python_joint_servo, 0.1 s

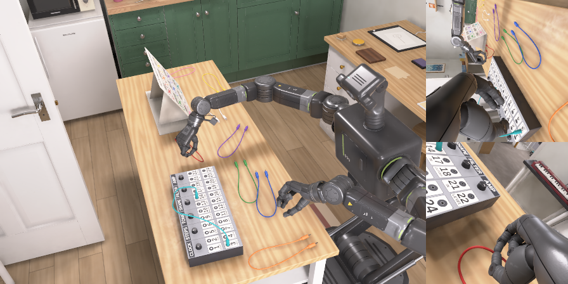R joints 96 60 -84 68 102 -57 -19, 631 -409 48, -3 7 -100, 92 40 0, 0, tips 18 39 107, 19 51 108, 7 45 63, -11 42 56, -22 42 51. L joints 135 63 -108 130 99 -40 -40, 450 126 192, 64 -7 -76, 10 100 0, 25, tips 15 -27 125, 24 -66 126, 6 -67 125, -10 -40 66, -21 -39 60. Torso joints 174. Base. Camera 887 928 1213, -20 -75 -63, -95 31 -6
right.servo_j([1.673, 1.046, -1.466, 1.180, 1.788, -0.991, -0.333])
right.gripper.move(0.000)
right.move_thumb(0.018, 0.039, 0.107)
right.move_index(0.019, 0.051, 0.108)
right.move_middle(0.007, 0.045, 0.063)
right.move_ring(-0.011, 0.042, 0.056)
right.move_little(-0.022, 0.042, 0.051)
left.servo_j([2.364, 1.105, -1.878, 2.268, 1.734, -0.692, -0.695])
left.gripper.move(0.025)
left.move_thumb(0.015, -0.027, 0.125)
left.move_index(0.024, -0.066, 0.126)
left.move_middle(0.006, -0.067, 0.125)
left.move_ring(-0.010, -0.040, 0.066)
left.move_little(-0.021, -0.039, 0.060)
torso.move(0.174)
base.move(0.000, 0.000, 0.000)

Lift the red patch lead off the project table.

right.servo_j([1.685, 1.055, -1.454, 1.173, 1.793, -1.010, -0.347])
right.move_thumb(0.021, 0.060, 0.091)
right.move_index(0.024, 0.033, 0.093)
right.move_ring(-0.011, 0.043, 0.056)
left.move_little(-0.021, -0.039, 0.059)
